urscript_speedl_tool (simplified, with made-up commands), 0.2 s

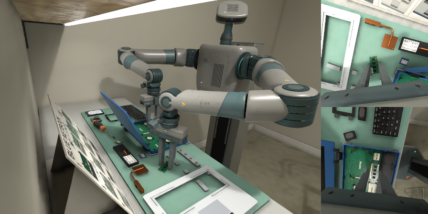R -20 422 891, 1 100 -2, 83 0 55, 37. L 46 441 584, 0 100 0, -85 0 53, 29. Base. Camera 462, 2 34 94, 100 -6 0

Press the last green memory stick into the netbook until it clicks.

right: speedl(in_tool([0.001, 0.000, -0.002, -0.01, 0.02, 0.00]), a=5)
right: rq_move(182)
left: speedl(in_tool([0.000, 0.000, 0.000, 0.00, 0.00, 0.00]), a=5)
left: rq_move(255)
set_base([0.000, 0.000, 0.00])
